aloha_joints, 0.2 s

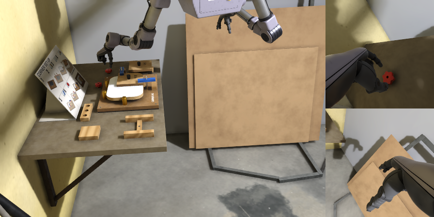R joints -16 25 135 18 -79 13, 384 -324 207, 0 -1 -100, 100 8 0, 96, tips 15 -12 123, 26 105 124, 5 106 126, -11 40 66, -27 38 59. L joints 23 11 57 -7 -47 30, 593 419 38, 0 0 -100, -89 -46 0, 31, tips 15 -15 124, 23 -78 126, 5 -44 74, -11 -40 66, -27 -38 59. Torso joints 658. Base. Camera -1470 836 876, 81 -31 -50, -38 -92 -5
[0.399, 0.190, 0.994, -0.126, -0.813, 0.516, 0.32, 0.015, -0.015, 0.124, 0.023, -0.078, 0.126, 0.005, -0.044, 0.074, -0.011, -0.040, 0.066, -0.027, -0.038, 0.059, -0.275, 0.441, 2.350, 0.308, -1.373, 0.230, 1.00, 0.015, -0.012, 0.123, 0.026, 0.105, 0.124, 0.005, 0.106, 0.126, -0.011, 0.040, 0.066, -0.027, 0.038, 0.059, 0.658, 0.000, 0.000, 0.000]

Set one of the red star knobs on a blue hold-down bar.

[0.412, 0.184, 0.925, -0.138, -0.756, 0.528, 0.33, 0.014, -0.014, 0.124, 0.023, -0.077, 0.126, 0.005, -0.044, 0.074, -0.011, -0.040, 0.066, -0.027, -0.038, 0.059, -0.275, 0.442, 2.349, 0.308, -1.373, 0.230, 1.00, 0.016, -0.012, 0.123, 0.026, 0.105, 0.125, 0.005, 0.105, 0.126, -0.011, 0.040, 0.066, -0.027, 0.038, 0.059, 0.658, 0.000, 0.000, 0.000]
